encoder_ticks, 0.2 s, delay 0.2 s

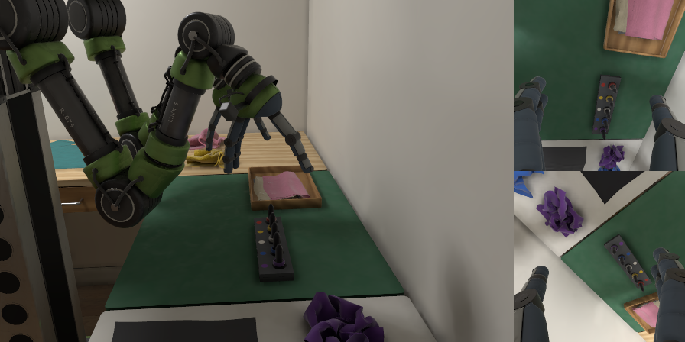R joints 15 21 135 -9 -108 -168, 508 -348 272, 15 0 -99, -84 53 -12, 126, tips 0 -76 145, 12 75 147, -12 74 147. L joints -38 14 132 -29 -105 -158, 457 8 222, 12 0 -99, 99 5 12, 126, tips 0 75 146, 12 -74 147, -12 -74 147. Torso joints 585. Base. Camera 465 -1064 509, 3 94 -33, 100 -4 -2
2220,2284,3580,1942,815,133,126,0,-76,145,12,75,147,-12,74,147,1620,2211,3548,1718,854,255,126,0,75,146,12,-74,147,-12,-74,147,585,0,0,2048

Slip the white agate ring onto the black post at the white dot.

2219,2282,3582,1941,814,134,126,0,-76,146,12,74,147,-12,74,147,1624,2208,3555,1720,851,249,126,0,75,146,12,-74,147,-12,-74,147,585,0,0,2048
